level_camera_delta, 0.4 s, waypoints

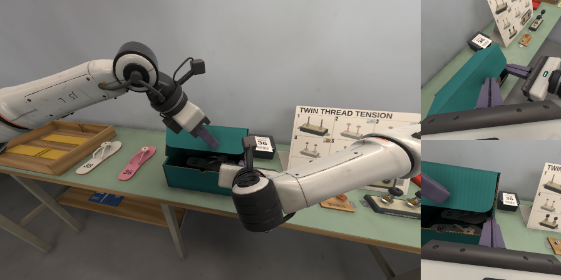R 108 330 336, 16 52 84, 98 0 -19, 2. L 7 242 339, 48 81 32, 56 0 -83, 4. Base. Head 4 34. Camera 470, 0 57 82, 100 0 0

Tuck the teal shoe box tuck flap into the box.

R500498500500500499522 L485500500497500503503 B500500500 E501500
